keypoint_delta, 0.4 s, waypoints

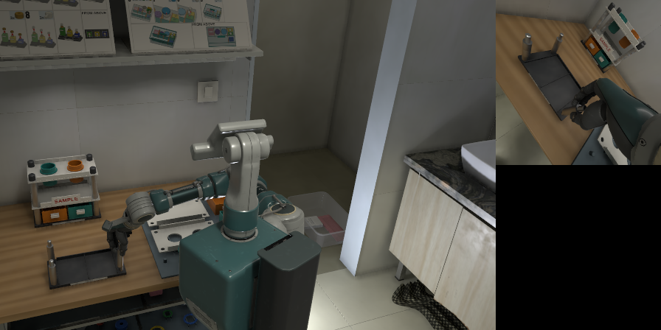R -326 998 1252, 3 100 -3, -73 4 68, 12, tips 15 33 124, 24 58 125, 6 61 125, -10 43 56, -22 41 51. Base. Camera 1092, 4 47 88, 100 -7 0

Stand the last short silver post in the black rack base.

R500514500491501508509499492t501511497i499495499m501495498r500499500l500500500 B500500500
